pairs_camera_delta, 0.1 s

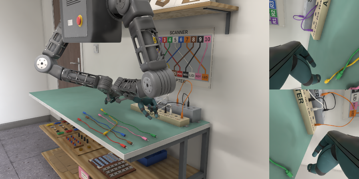R 92 134 1126, 43 80 -41, 81 -14 57, 12, tips 15 28 124, 15 66 125, 7 43 74, -10 40 66. L -160 79 1415, -45 57 69, -77 14 -62, 12, tips 15 -28 124, 15 -66 125, 6 -44 74, -10 -41 66. Base. Camera 444, 0 -98 -20

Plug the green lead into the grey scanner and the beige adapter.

R: position x=-2 y=+16 z=-33 rotation rx=-7.0 ry=-0.7 rz=-4.2 grip=+1 thumb thumb_x=+0 thumb_y=+0 thumb_z=+0 index index_x=+0 index_y=+0 index_z=+0 middle middle_x=+0 middle_y=+0 middle_z=+0 ring ring_x=+0 ring_y=+0 ring_z=+0 | L: position x=-11 y=+7 z=-9 rotation rx=+5.5 ry=-0.1 rz=+5.6 grip=-1 thumb thumb_x=+0 thumb_y=+0 thumb_z=+0 index index_x=+0 index_y=+0 index_z=+0 middle middle_x=+0 middle_y=+0 middle_z=+0 ring ring_x=+0 ring_y=+0 ring_z=+0 | base forward=+0 left=+0 turn_left=+0.0
